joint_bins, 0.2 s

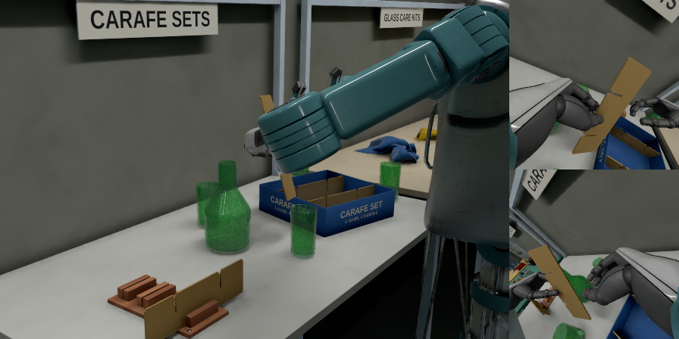R joints 81 37 -99 89 138 -16 24, 514 3 228, -31 88 -35, 94 24 -23, 16, tips 15 31 124, 21 62 126, 4 63 126. L joints 52 60 -71 123 20 -34 135, 480 119 219, 21 -88 -44, -92 -33 22, 0, tips 16 -40 124, 22 -53 125, 4 -53 125. Torso joints 380. Base. Camera -238 1151 506, 58 -77 -26, -80 -60 1

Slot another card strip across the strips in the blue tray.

128 128 128 127 128 126 128 43 128 128 128 128 128 128 128 128 128 116 114 139 125 115 126 143 0 128 128 128 128 128 128 128 128 128 128 128 128 128
